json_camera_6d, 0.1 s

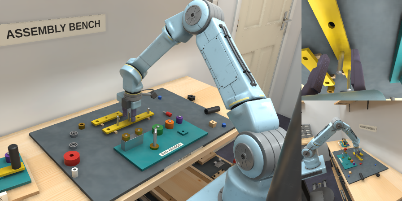R -73 69 1141, -5 89 45, 68 36 -64, 40. Base. Camera 622, 5 -89 -44
{"arm": {"position": [-0.073, 0.069, 1.141], "rotation": [0.729, -0.270, 0.628, 0.682, 0.358, -0.637], "gripper": 0.040}, "base": [0.000, 0.000, 0.000]}

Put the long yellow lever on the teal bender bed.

{"arm": {"position": [-0.073, 0.084, 1.148], "rotation": [0.729, -0.267, 0.631, 0.682, 0.361, -0.636], "gripper": 0.040}, "base": [0.000, 0.000, 0.001]}
